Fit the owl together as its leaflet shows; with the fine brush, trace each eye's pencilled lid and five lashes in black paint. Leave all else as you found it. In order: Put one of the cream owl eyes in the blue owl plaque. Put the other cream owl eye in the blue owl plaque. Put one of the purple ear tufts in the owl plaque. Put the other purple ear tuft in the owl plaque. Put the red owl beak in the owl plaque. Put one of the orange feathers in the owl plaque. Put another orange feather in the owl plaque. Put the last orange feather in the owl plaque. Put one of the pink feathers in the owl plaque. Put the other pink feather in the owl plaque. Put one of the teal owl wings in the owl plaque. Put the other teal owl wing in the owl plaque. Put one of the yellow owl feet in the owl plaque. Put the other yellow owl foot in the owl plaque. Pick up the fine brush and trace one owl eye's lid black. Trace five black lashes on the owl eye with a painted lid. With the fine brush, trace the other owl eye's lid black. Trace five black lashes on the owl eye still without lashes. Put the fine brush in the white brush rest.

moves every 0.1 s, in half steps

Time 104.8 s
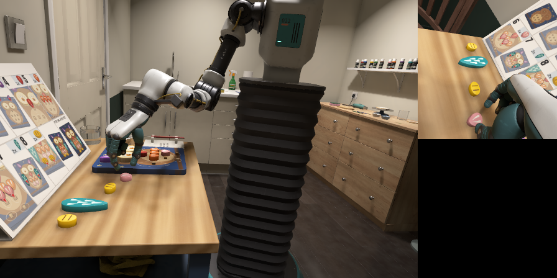C517 R456569400500600500434500425016t515525624i515569625m507544574r490540566l479539559e504531491

hold
hold
hold
R502496504
hold
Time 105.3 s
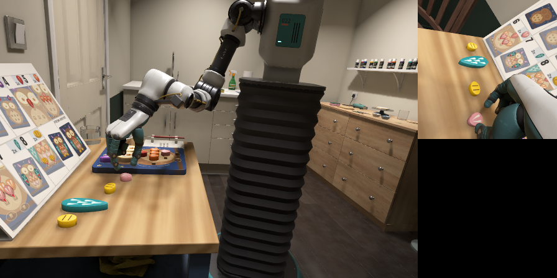C517 R456569400500600500434500425016t515525624i515569625m507544574r490540566l479539559e504531492

hold
hold
R502516500500496500500t500497500i500502500
R502532500500494502500
R502540502t500498500
